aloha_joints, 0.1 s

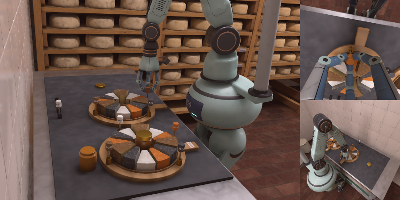R joints 15 15 143 4 17 -88, 263 -78 901, -2 0 -100, 36 93 -1, 14, tips 0 -14 146, 14 8 146, -14 8 146. Torso joints 293. Base. Camera 699 1046 1359, -34 -85 -39, -94 34 8
[0.264, 0.259, 2.504, 0.073, 0.289, -1.537, 0.10, 0.000, -0.014, 0.146, 0.014, 0.008, 0.146, -0.014, 0.008, 0.146, 0.293, 0.000, 0.000, 0.000]

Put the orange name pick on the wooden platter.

[0.263, 0.271, 2.506, 0.076, 0.274, -1.539, 0.00, 0.000, -0.003, 0.140, -0.001, -0.001, 0.137, 0.002, -0.002, 0.137, 0.293, 0.000, 0.000, 0.000]
